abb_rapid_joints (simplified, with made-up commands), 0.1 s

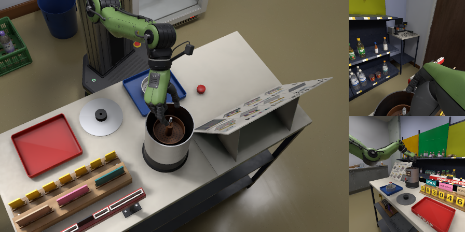R joints 36 31 81 -82 77, 651 -458 1137, 46 10 -88, 21 -98 0, 33, tips 15 14 124, 15 79 126, 6 44 74, -10 40 66. Torso joints 863. Base. Camera 918 -890 2058, -24 41 -88, 76 64 9
MoveAbsJ [36.3,30.6,81.4,-82.4,77.0], v10, fine, tool0;
g_MoveTo 32.8;
Set_thumb [14.6,13.8,124.2];
Set_index [15.2,79.4,125.6];
Set_middle [5.7,43.9,73.8];
Set_ring [-10.0,40.1,65.8];
Set_torso [863.3];
Set_base [0.0,0.0,0.0];

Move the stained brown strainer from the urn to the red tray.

MoveAbsJ [33.9,30.0,79.5,-78.1,77.4], v200, fine, tool0;
g_MoveTo 27.0;
Set_thumb [15.4,17.9,124.2];
Set_index [15.2,74.4,125.6];
Set_middle [5.7,43.9,73.9];
Set_ring [-10.0,40.1,65.9];
